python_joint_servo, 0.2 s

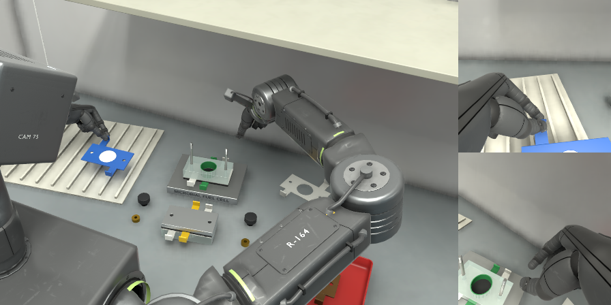R joints 105 35 -104 85 92 -45 50, 632 -74 969, -6 36 -93, 98 17 0, 6, tips 13 26 104, 13 53 106, 5 37 62, -9 34 56, -18 33 49. L joints 105 66 -117 102 81 -31 76, 584 257 887, 9 -62 -78, -94 -31 13, 0, tips 12 -33 105, 14 -45 106, 5 -37 56, -8 -34 50, -18 -33 46. Torso joints 618. Base. Camera -169 -349 1575, 74 27 -62, 38 -92 4
right.servo_j([1.839, 0.612, -1.816, 1.478, 1.604, -0.785, 0.871])
right.gripper.move(0.006)
right.move_thumb(0.013, 0.026, 0.104)
right.move_index(0.013, 0.053, 0.106)
right.move_middle(0.005, 0.037, 0.062)
right.move_ring(-0.009, 0.034, 0.056)
right.move_little(-0.018, 0.033, 0.049)
left.servo_j([1.825, 1.143, -2.042, 1.773, 1.416, -0.538, 1.326])
left.gripper.move(0.000)
left.move_thumb(0.012, -0.033, 0.105)
left.move_index(0.014, -0.045, 0.106)
left.move_middle(0.005, -0.037, 0.056)
left.move_ring(-0.008, -0.034, 0.050)
left.move_little(-0.018, -0.033, 0.046)
torso.move(0.618)
base.move(0.000, 0.000, 0.000)

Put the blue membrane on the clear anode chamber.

right.servo_j([1.839, 0.612, -1.816, 1.478, 1.603, -0.785, 0.872])
right.move_middle(0.005, 0.037, 0.061)
left.servo_j([1.886, 1.028, -1.985, 1.761, 1.421, -0.643, 1.438])
left.move_thumb(0.014, -0.042, 0.103)
left.move_index(0.015, -0.038, 0.104)
left.move_ring(-0.008, -0.035, 0.049)
left.move_little(-0.018, -0.034, 0.045)
